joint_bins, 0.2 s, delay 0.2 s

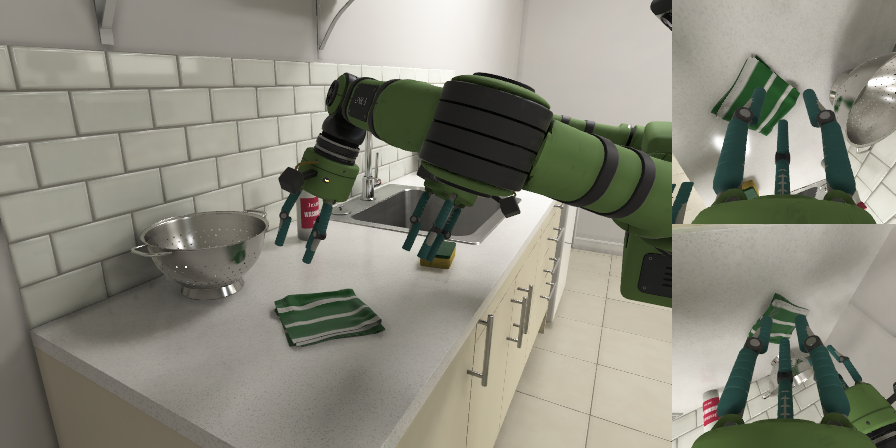R joints 102 -3 -83 97 -98 72 -106, 394 204 137, 25 43 -87, -53 81 25, 31. L joints 121 52 -110 97 88 -87 -16, 549 312 149, 32 19 -93, 79 49 37, 50. Torso joints 696. Camera 151 819 383, 52 -80 -30, -84 -54 -2

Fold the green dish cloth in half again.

128 129 128 129 128 128 129 79 121 132 129 122 135 131 92 63 128
